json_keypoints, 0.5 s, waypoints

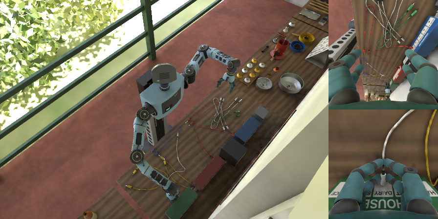R 512 -416 844, 0 0 -100, 0 100 0, 0, tips 18 -7 132, 19 8 132, -19 11 130, -19 -11 130. L 298 409 1136, 4 -26 -96, 99 17 0, 88, tips 19 52 131, 19 -52 131, -19 -52 131, -19 52 131. Base. Camera 775 -660 2594, -40 35 -85, 71 70 -5
{"right": {"points": [512.5, -416.7, 963.8, 512.4, -426.3, 843.8, 512.3, -406.3, 843.9], "thumb": [18.4, -6.8, 132.0], "index": [18.6, 8.0, 131.9], "middle": [-18.6, 11.0, 130.2], "ring": [-18.6, -10.9, 130.4]}, "left": {"points": [292.6, 440.3, 1251.9, 350.8, 418.3, 1136.0, 244.7, 399.9, 1136.3], "thumb": [18.9, 51.9, 131.4], "index": [18.6, -52.0, 131.5], "middle": [-18.6, -52.4, 130.8], "ring": [-18.6, 51.9, 131.0]}, "base": [0.0, 0.0, 0.000]}

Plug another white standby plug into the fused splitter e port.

{"right": {"points": [524.9, -416.5, 965.0, 525.0, -426.1, 845.0, 525.0, -405.9, 845.1], "thumb": [18.4, 18.1, 116.2], "index": [18.6, -27.2, 107.4], "middle": [-18.6, -20.2, 110.4], "ring": [-18.6, 20.2, 110.6]}, "left": {"points": [291.7, 440.6, 1252.0, 350.1, 418.6, 1136.1, 243.6, 400.1, 1136.4], "thumb": [18.8, 51.4, 131.1], "index": [18.6, -52.1, 131.5], "middle": [-18.6, -53.3, 130.3], "ring": [-18.6, 52.0, 131.0]}, "base": [-0.3, 0.0, -0.001]}
